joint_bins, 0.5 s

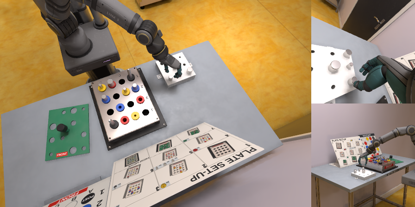R joints -32 26 13 92 -14 26 12, 458 369 75, 0 0 -100, 77 64 0, 27, tips 13 19 105, 18 59 105, 3 60 105. Torso joints 493. Base. Camera 786 159 660, -35 13 -93, 39 92 -1

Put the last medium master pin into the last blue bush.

125 136 123 135 124 113 132 83 128 129 128 128 127 128 128 127 128 128 128 128 128
